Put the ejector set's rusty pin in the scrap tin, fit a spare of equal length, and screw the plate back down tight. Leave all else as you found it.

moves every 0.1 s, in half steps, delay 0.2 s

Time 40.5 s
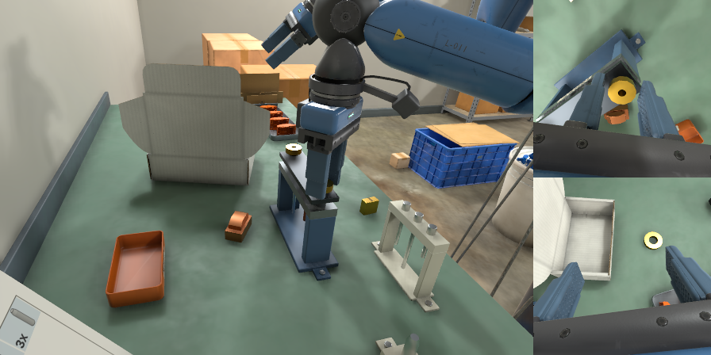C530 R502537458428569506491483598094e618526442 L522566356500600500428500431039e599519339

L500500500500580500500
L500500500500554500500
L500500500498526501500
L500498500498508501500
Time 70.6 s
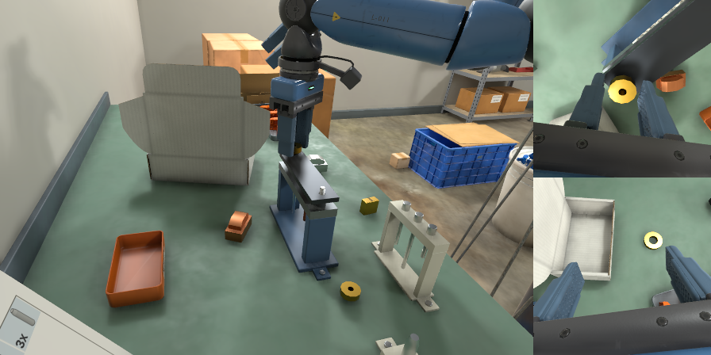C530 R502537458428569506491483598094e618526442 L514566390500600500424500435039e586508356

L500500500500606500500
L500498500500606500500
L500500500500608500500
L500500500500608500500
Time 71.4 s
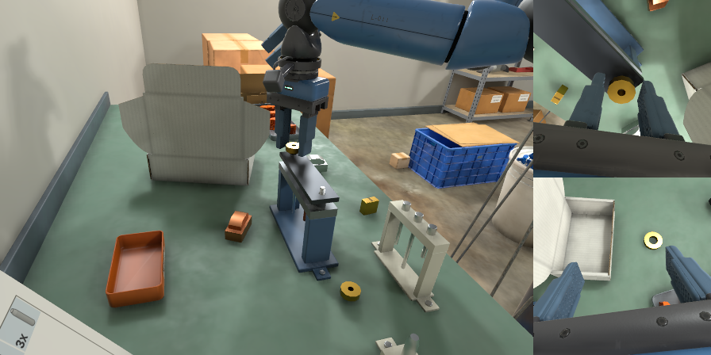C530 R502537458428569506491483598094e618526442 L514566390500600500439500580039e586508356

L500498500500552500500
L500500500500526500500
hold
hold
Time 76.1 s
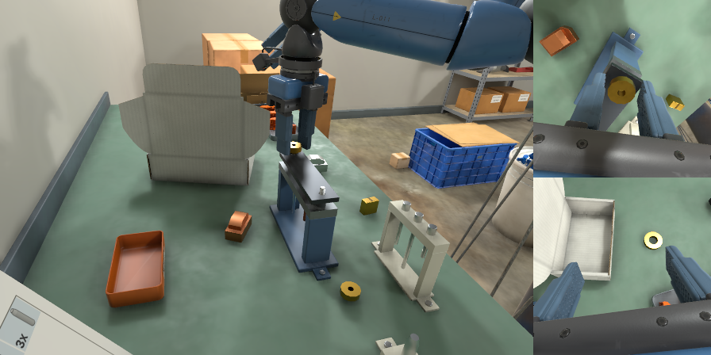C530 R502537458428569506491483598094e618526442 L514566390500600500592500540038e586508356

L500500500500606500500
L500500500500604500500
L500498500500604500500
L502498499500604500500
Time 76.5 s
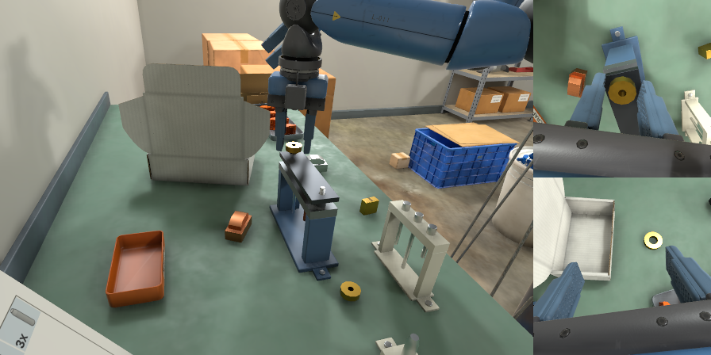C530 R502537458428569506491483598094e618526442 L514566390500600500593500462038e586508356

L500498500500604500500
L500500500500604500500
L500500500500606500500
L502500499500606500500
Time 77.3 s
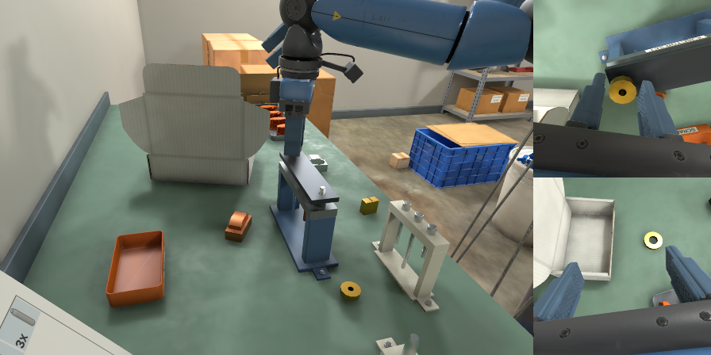C530 R502537458428569506491483598094e618526442 L514566390500600500460500408038e586508356

L500498500500606500500
L500498500500606500500
L500500500500604500500
L500500500500604500500
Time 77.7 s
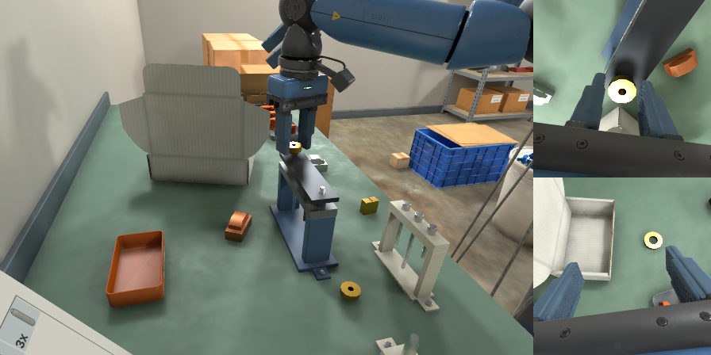C530 R502537458428569506491483598094e618526442 L514566390500600500407500464038e586508356

L500500500498604501500
L500498500498606501500
L502498499500602500483
L502498499500578500500
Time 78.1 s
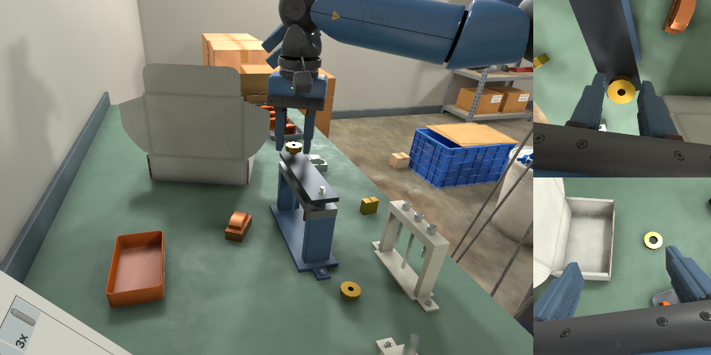C530 R502537458428569506491483598094e618526442 L514566390500600500409500542038e586508356

L500500500500550500500
L500500500500526500500
hold
hold
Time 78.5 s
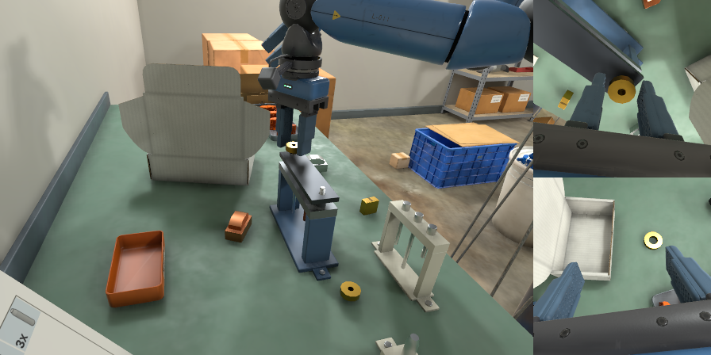C530 R502537458428569506491483598094e618526442 L514566390500600500434500576029e586508356

hold
hold
L500500500500456500504
L500500500500412500500
L500500500500396500500
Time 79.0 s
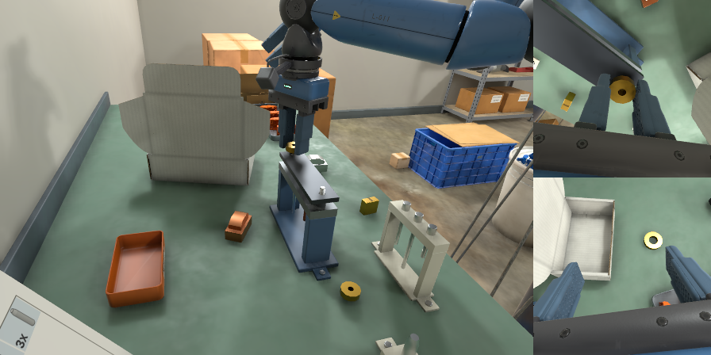C530 R502537458428569506491483598094e618526442 L514566390500600500419500559028e586508356

L500500500500394500500
L500500500500394500500
L500500500500396500500
L500500500500396500500
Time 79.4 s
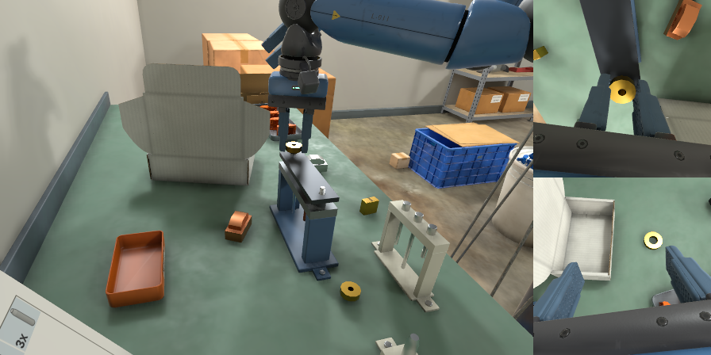C530 R502537458428569506491483598094e618526442 L514566390500600500400500493028e586508356

L500500500500394500500
L500500500500394500500
L500500500498396501500
L500500500498396501500
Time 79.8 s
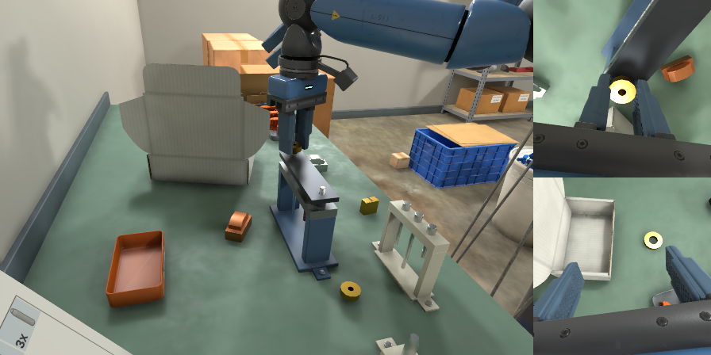C530 R502537458428569506491483598094e618526442 L514566390501600500435501424028e586508356

L500500500500396500500
L500500500500394500500
L500500500498394501500
L500500500498394501500
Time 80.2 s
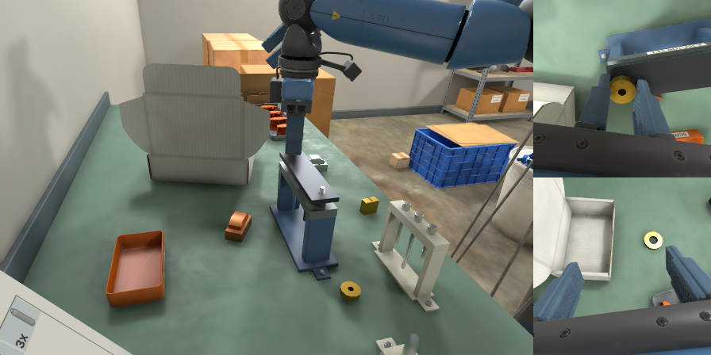C530 R502537458428569506491483598094e618526442 L514566390501600500508500400028e586508356

L500500500500396500500
L500500500500396500500
L500500500498394501500
L500500500500394500500
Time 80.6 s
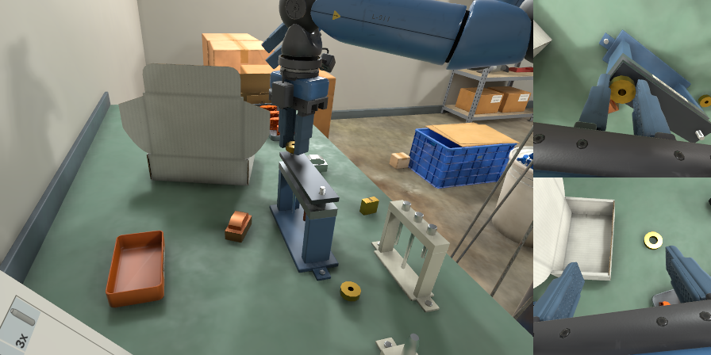C530 R502537458428569506491483598094e618526442 L514566390500600500577500436028e586508356

L500498500500396500500
L500498500500396500500
L500496500500394500500
L500496500500394500500
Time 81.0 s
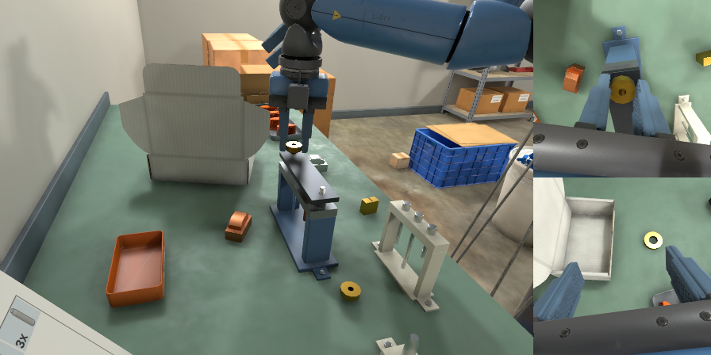C530 R502537458428569506491483598094e618526442 L514566390500600500599500510028e586508356

L501496502500400500500
L501496502500422500500
L500496500500448500500
L500498500500474500500
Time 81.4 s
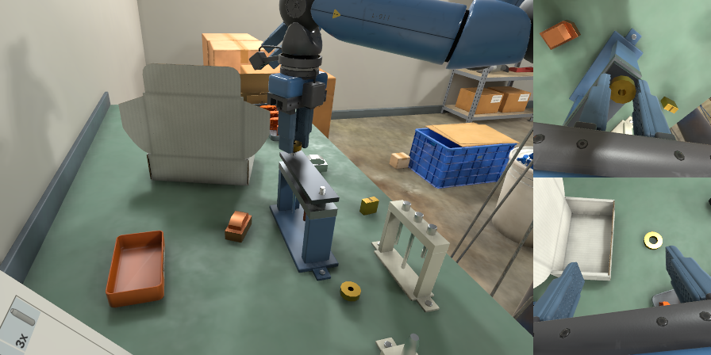C530 R502537458428569506491483598094e618526442 L514565390500600500568500573028e586508356

hold
hold
L500492500
L502486499
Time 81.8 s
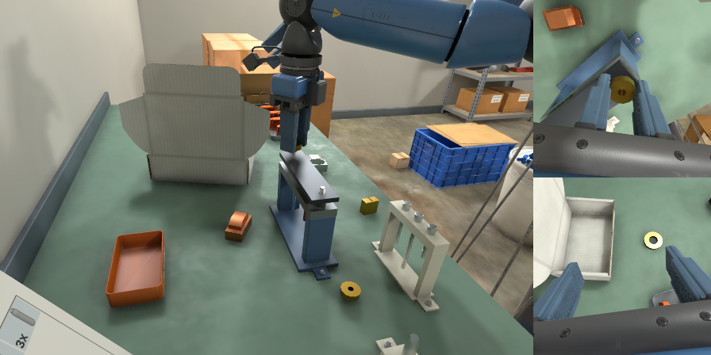C530 R502537458428569506491483598094e618526442 L514565390500600500559500580028e586508356

L504478498
L509474495500504500500
L526476486500512500500
L549484473500518500500
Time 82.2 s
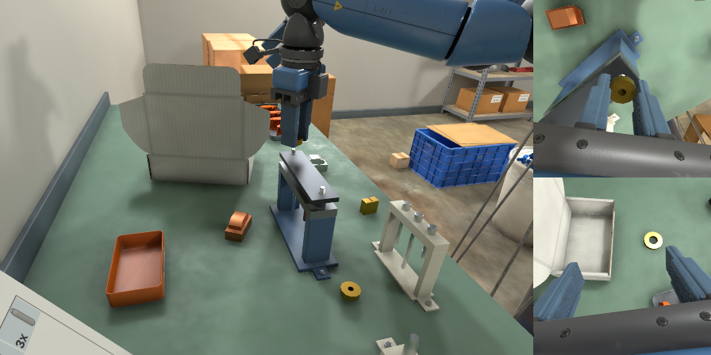C530 R502537458428569506491483598094e618526442 L515560390500600500561500579028e587508355

L569496463500526500500
L577512458499534498500
L565540465499536498500
L547566474500536500500
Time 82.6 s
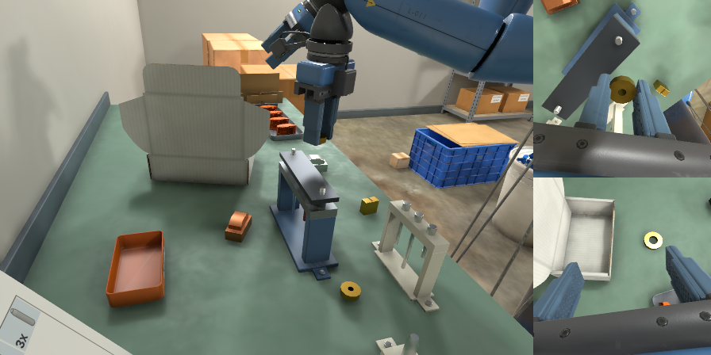C530 R502537458428569506491483598094e618526442 L528560382500600500575500566028e599517349

L533588485500536500500
L524600489500536500500
L521604489500536500500
L519598490500534500500
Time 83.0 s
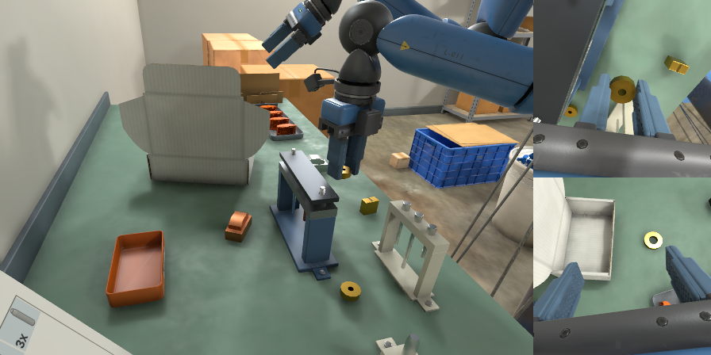C530 R502537458428569506491483598094e618526442 L536578378500600500590500543028e609522344

L516584491500526500500
L512564493501518502500
L507538496
L502518499500502500511
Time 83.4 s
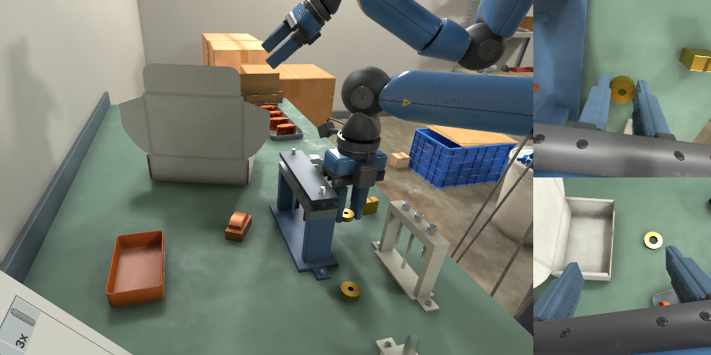C530 R502537458428569506491483598094e618526442 L540597376500600500597500524028e611523343

hold
hold
hold
hold
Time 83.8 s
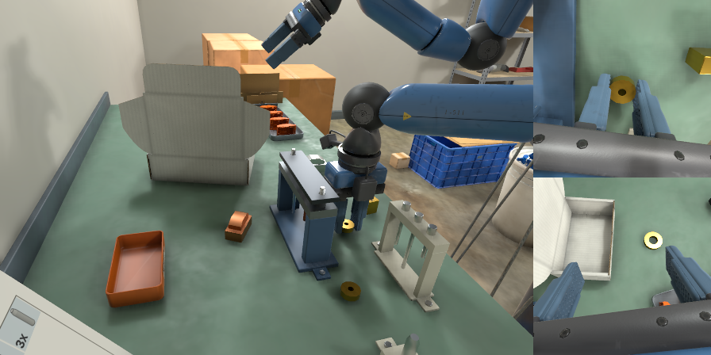C530 R502537458428569506491483598094e618526442 L540600376500600500597500523039e611523343

hold
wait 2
L500492500
L500480500501500502500
L499464503508500502500
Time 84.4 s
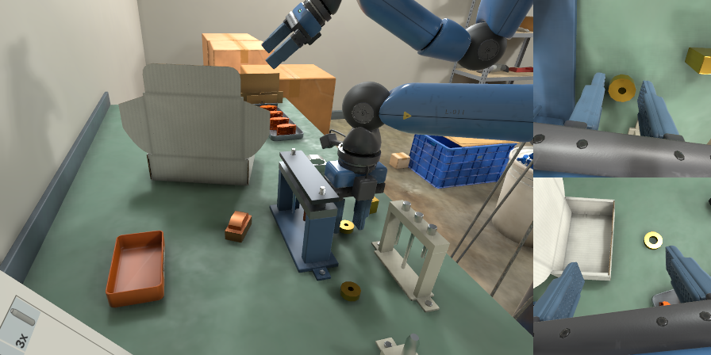C530 R502537458428569506491483598094e618526442 L540599376500600500597500523039e611523343

L499450503516500505500
L496442505526500506500
L493440508534500509500
L491436509539500509500
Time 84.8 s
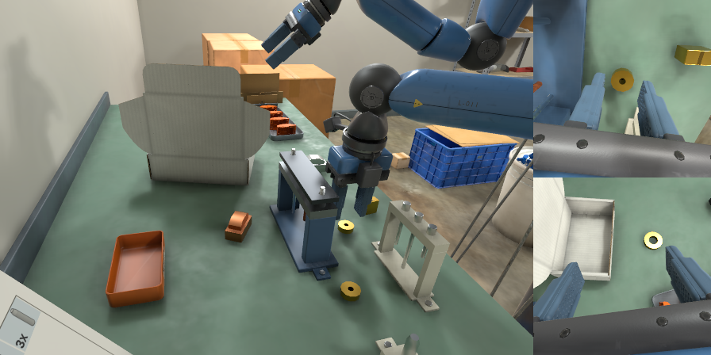C530 R502537458428569506491483598094e618526442 L539587377496599516597500523039e615525340

L493436508539502509500
L492436511540500510500
L491436509540500510503
L486438508537500510500
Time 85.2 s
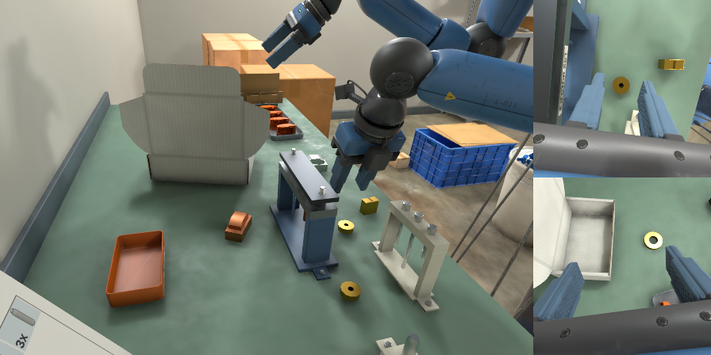C530 R502537458428569506491483598094e618526442 L537575379490591541597500523039e621526335

L473442505532500508513
L453452501521500505500
L434464495513500502517
L428478493
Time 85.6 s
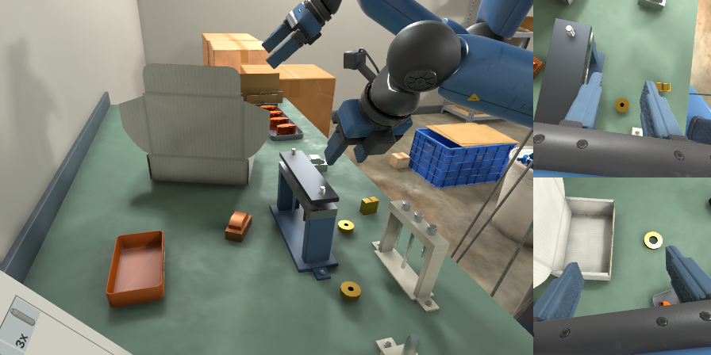C530 R503537458428569506491483598094e618526442 L531562380486579560597500523052e618526334

L433490493
L454498495
L478502498
L495502498
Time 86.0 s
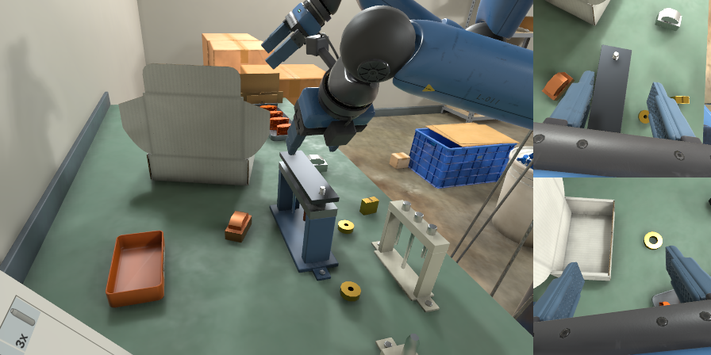C530 R502537458428569506491483598094e618526442 L517559379486577562597500523062e605522334

L500498500501500502503
hold
hold
hold
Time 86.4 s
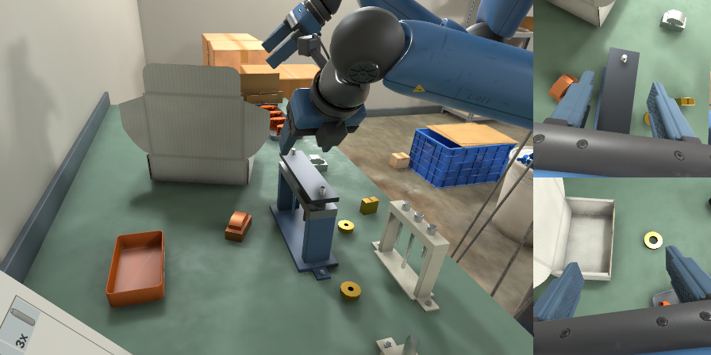C530 R503537458428569506491483598094e618526442 L517559379485577563597500523062e605522334

hold
hold
hold
L502508499
L500520500500500500495
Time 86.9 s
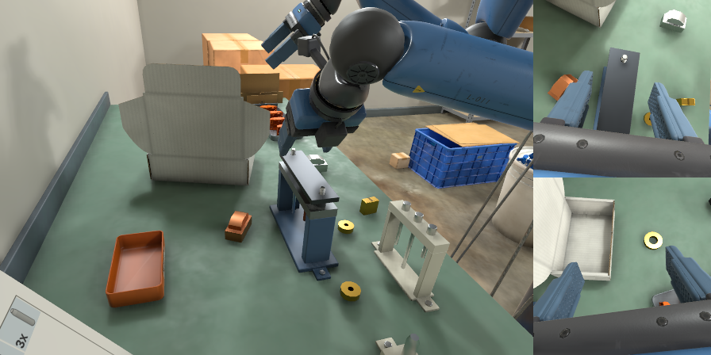C530 R502537458428569506491483598094e618526442 L517560379485577563597500523065e605522334

L500530500
L500534500500500500492
L502530499
L499518498
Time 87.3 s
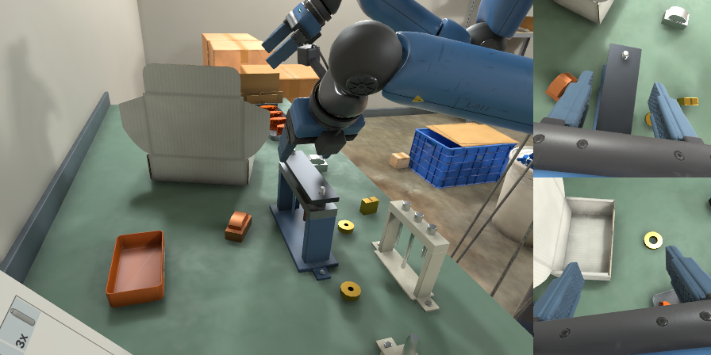C530 R502537458428569506491483598094e618526442 L517566379485577563597500523065e605522334

L500508500
hold
hold
L500498500500500500460
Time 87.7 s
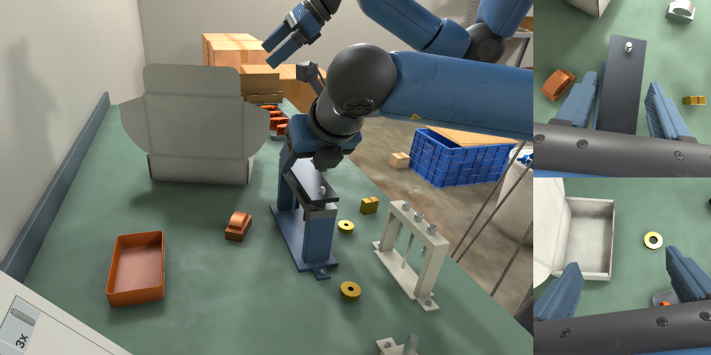C530 R502537458428569506491483598094e618526442 L517568379485577563597500523057e605522334

L500498500500500500460
L500500500500500500460
L500498500500500500490
L500498500500500500490
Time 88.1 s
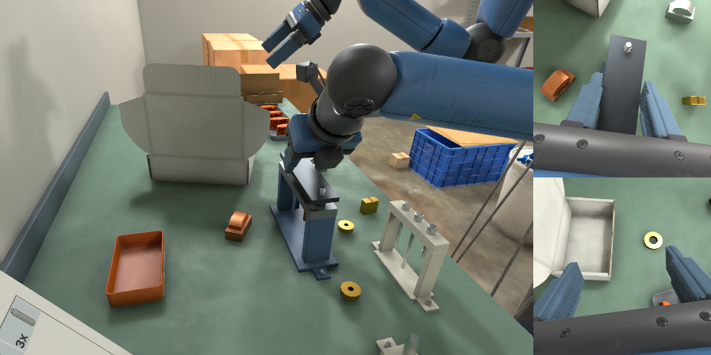C530 R502537458428569506491483598094e618526442 L517568379486577563597500523043e605522334

L500498500500500500490
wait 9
L500492500
L500486500
L500476500
L502468499
L502462499
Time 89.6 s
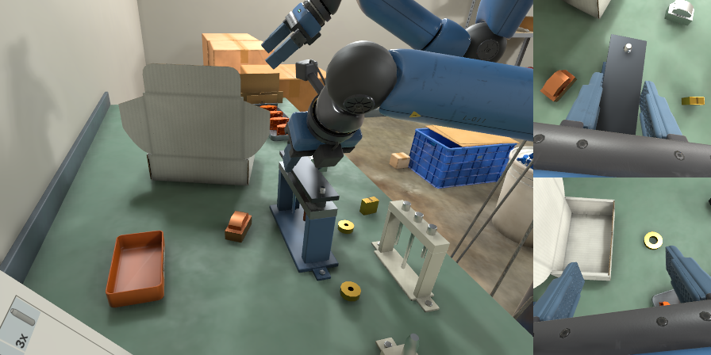C530 R502537458428569506491483598094e618526442 L517567379486577563597500523043e605522334

L504464503
L510470519
L521478539
L533488562
